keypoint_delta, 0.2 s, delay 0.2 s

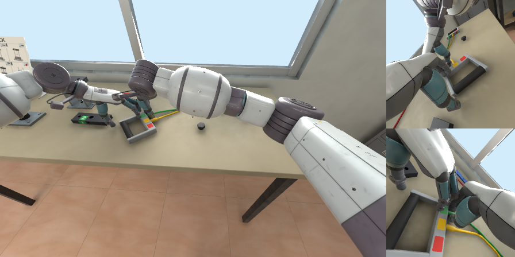R -203 418 514, 3 100 2, -39 -1 92, 6, tips 11 48 151, 30 72 155, 14 76 157. L -297 405 468, 14 99 8, -90 16 -40, 92, tips 21 -3 153, 30 -117 154, 7 -113 153. Base. Camera 440, 0 71 71, 100 0 0

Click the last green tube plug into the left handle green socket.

R500499499496500506501500494t517548473i499463481m493475488 L510517506506497500485506492t500494500i500506500m499505501 B500500500
